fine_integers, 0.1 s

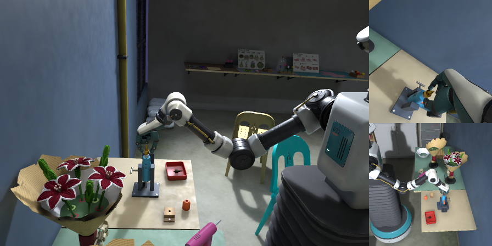R 628 -295 198, -1 0 -100, 99 -13 -1, 12, tips 15 28 124, 15 67 125, 7 43 71, -10 40 61, -21 39 56. Base. Camera 602 582 697, -12 -91 -39, -99 10 7
62805,-29515,19835,-23620,-20666,127,1168,1531,2823,12410,1531,6662,12531,659,4320,7071,-984,4010,6131,-2139,3911,5583,0,0,0

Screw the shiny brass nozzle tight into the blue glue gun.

62802,-29588,19835,-17033,-26414,4,1194,1504,2797,12411,1512,6638,12521,659,4320,7271,-984,4010,6531,-2139,3911,5783,3,-10,0
